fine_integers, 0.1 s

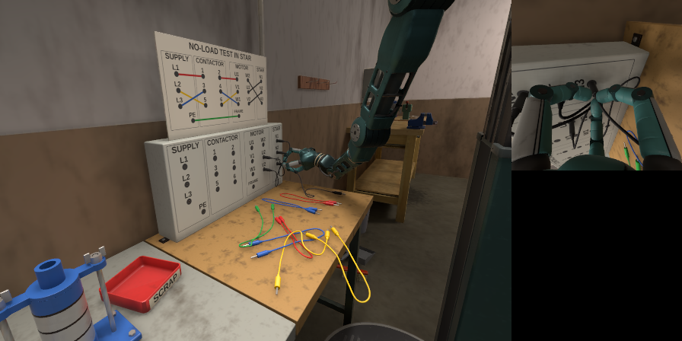R 546 -265 109, 95 14 -28, -32 48 -82, 7, tips 0 -17 137, 7 4 137, -8 5 138. Base. Camera 45 667 381, 55 -79 -27, -82 -57 -4
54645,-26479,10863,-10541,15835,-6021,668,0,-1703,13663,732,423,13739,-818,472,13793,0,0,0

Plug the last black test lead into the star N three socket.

55423,-26531,10856,-10554,15838,-6001,77,0,-1145,13617,535,324,13638,-747,389,13590,-6,0,-2
